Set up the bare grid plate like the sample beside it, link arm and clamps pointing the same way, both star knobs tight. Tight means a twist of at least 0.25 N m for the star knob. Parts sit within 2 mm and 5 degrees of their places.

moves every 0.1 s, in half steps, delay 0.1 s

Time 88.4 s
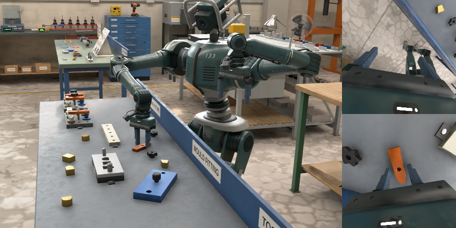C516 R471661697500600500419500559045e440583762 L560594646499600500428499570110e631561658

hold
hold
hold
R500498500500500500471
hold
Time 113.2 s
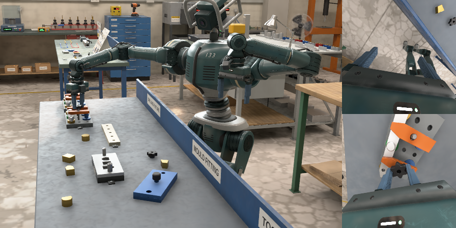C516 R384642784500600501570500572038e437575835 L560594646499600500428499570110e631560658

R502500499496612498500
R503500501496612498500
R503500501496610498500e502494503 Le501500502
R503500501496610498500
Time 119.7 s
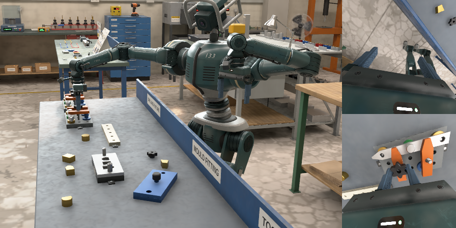C516 R384643784500600500476500597038e437576836 L560594646499600500428499570110e631560658

R502500499499586498500
R502500499499606498500
R502500499498610497500e501496497
R500500500498610497500
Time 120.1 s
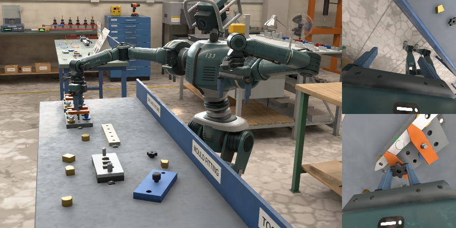C516 R384643784499600501536500593038e437576836 L560594646500600500428499570110e631560658

R500500500496612498500
R500500500496612498500
R502500499496612498500
R502500499496610498500
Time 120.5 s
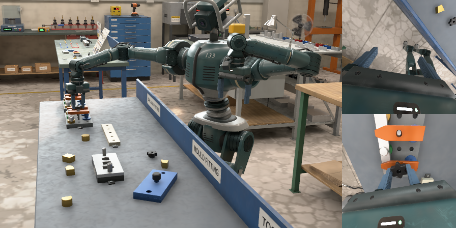C516 R384643784500600502592500539038e437576835 L560594646499600500428499570110e631560658

R503500501494610499500e502494503 Le500502500
R503500501494612499500
R503500501496612501500
R503500501497610499500
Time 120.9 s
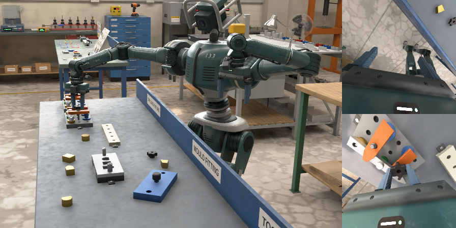C516 R384643784500600501592501460038e437575835 L560594646500600500428500570110e631561658

R503500501496610501500
R503500501496610501500
R503500501497610499500
R504500499497612499500e504494502
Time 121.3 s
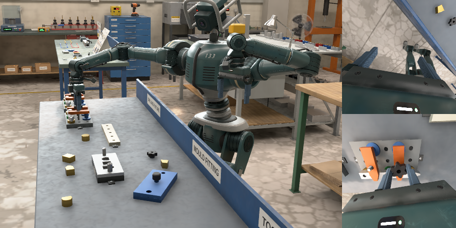C516 R384643784500600501536501407038e437576835 L560594646500600500428500570110e631560658

R504500499497612499500
R504500499497612499500
R504500499496610501500
R503500498496612501500
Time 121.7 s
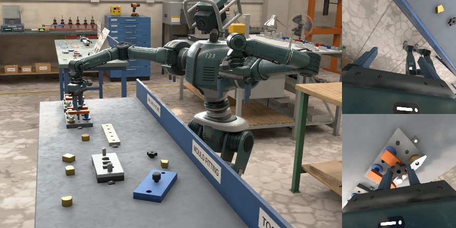C516 R384643784500600502457501410038e437575835 L560594646500600500428500570110e631560658

R503500498496612501500
R503500498496610501500
R503500498496610501500
R503500498496612501500e502496503
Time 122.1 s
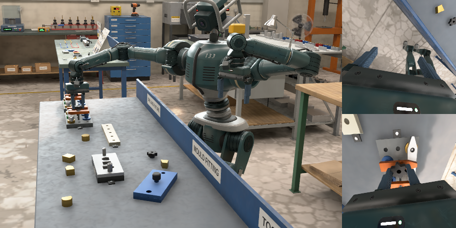C516 R384643784500600502405501469038e437576835 L560594646500600500428500570110e631560658

R503500498496604501500
R502500496496566501500
R502500496497526502500
hold
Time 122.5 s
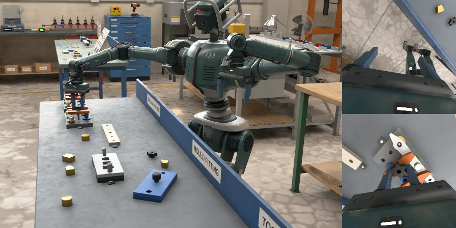C516 R384643784501600501404500527038e437575835 L560594646499600500428499570110e631560658

hold
R501500497497498502513
hold
hold
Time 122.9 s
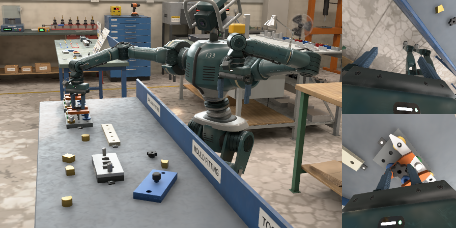C516 R384643784500600501404500528047e437575835 L560594646499600500428499570110e631560658

R500500500
R500500500500492500500
R500500500500456500500
R500500500500414500500
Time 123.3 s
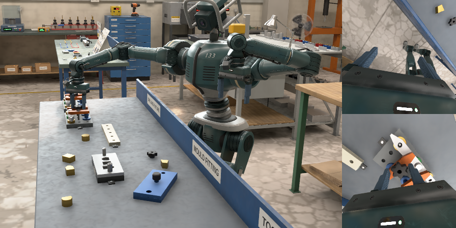C516 R384643784500600500403500522051e437575836 L560594646499600500428499570110e631560658

R500500500501394502500
R500500500501390502500
R500500500501390502500e502496499
R500500500500390500500
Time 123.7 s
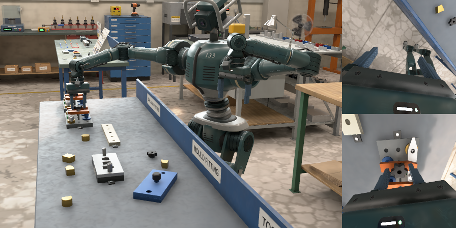C516 R384643784500600500414500449051e437576836 L560594646499600500428499570110e631560658

R500498500500388500500
R500500500501388502500
R500500500499390503500
R500500500501390502500
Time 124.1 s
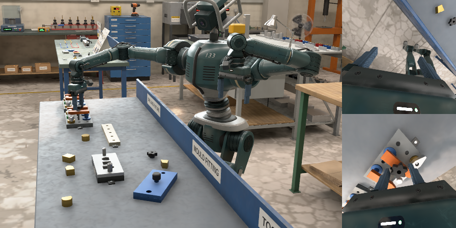C516 R384643784500600500477500403051e437576835 L560594646499600500428499570110e631560658

R500500500501390502500
R500500500500390500500e499494498 Le501500502
R500500500500390500500
R500500500501388502500
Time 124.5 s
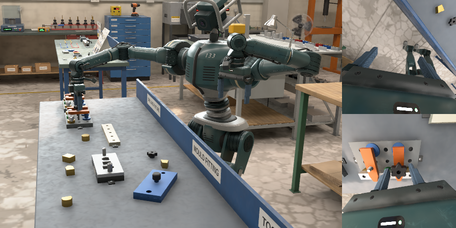C516 R384643784500600500554500416051e437576836 L560594646500600500428499570110e631560658

R500500500501390502500
R500500500500390500500
R500500500500390500500
R500502500501390502500
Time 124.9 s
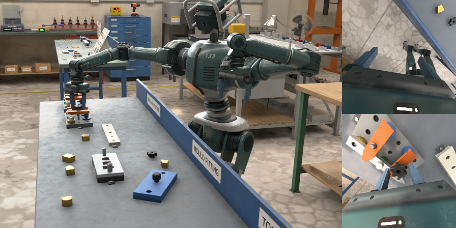C516 R384643784500600500598500481051e437576835 L560594646499600500428499570110e631560658

R500500500499390503500e502494499
R500500500500388500500
R500498500500390500500
R500500500501390502500
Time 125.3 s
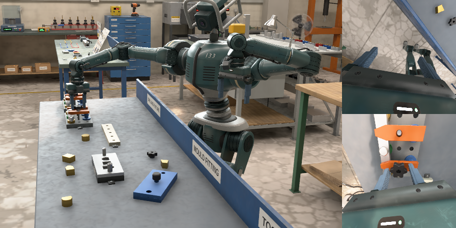C516 R384643784500600500582500558051e437575835 L560594646499600500428499570110e631560658

R500500500501390502500
R500500500501390502500
R500500500500388500500
R500500500500396500500
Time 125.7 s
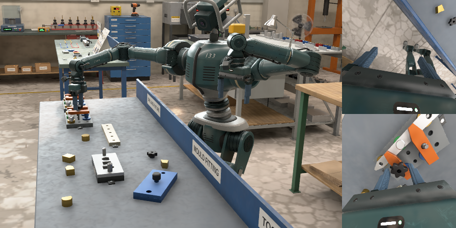C516 R384643784500600500515500599051e437576836 L560594646499600500428499570110e631560658

R500500500500434500500
hold
R500500500500496500500
hold
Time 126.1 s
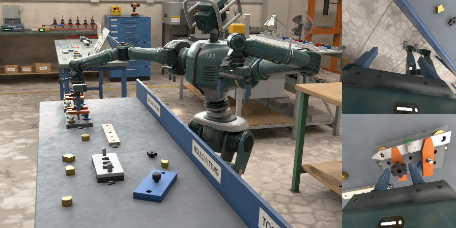C516 R384643784500600500476500597051e437576836 L560594646499600500428499570110e631560658

hold
R500500500500500500477
hold
hold
hold
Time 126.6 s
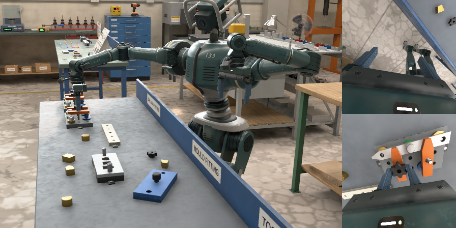C516 R384643784500600500475500597039e437576836 L560594646499600500428499570110e631560658

hold
hold
R502500499500508500500
R502500499500546500500e501494497
R502500499500586500500
